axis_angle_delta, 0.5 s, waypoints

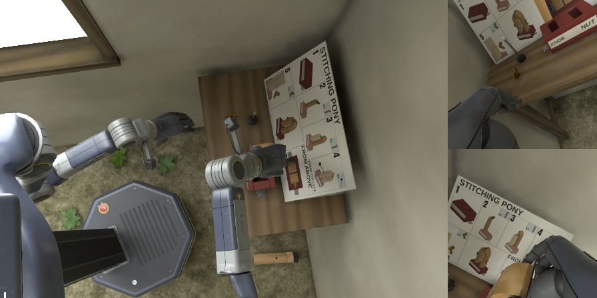R 579 6 1109, 8 23 -97, 96 -29 1, 28, tips 15 17 124, 15 75 125, 6 45 63, -10 43 56, -22 42 51. L 374 200 883, 1 0 -100, -100 0 -1, 96, tips 15 12 123, 21 -106 124, 4 -106 125, -13 -107 122, -28 -104 102. Base. Camera 405 -114 2169, 7 16 -98, 90 -43 0

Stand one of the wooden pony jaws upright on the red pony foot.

right position: 0.0 -0.1 -0.4; rotation: 0.97 -0.21 -0.14 0.3; gripper: 1.3; thumb: 0.3 3.3 -0.9; index: 0.4 -3.1 -1.0; middle: 0.0 0.0 0.0; ring: 0.0 0.0 0.0; little: 0.0 0.0 0.0
left position: 0.0 0.0 0.0
base: 0.0 0.0 0.0
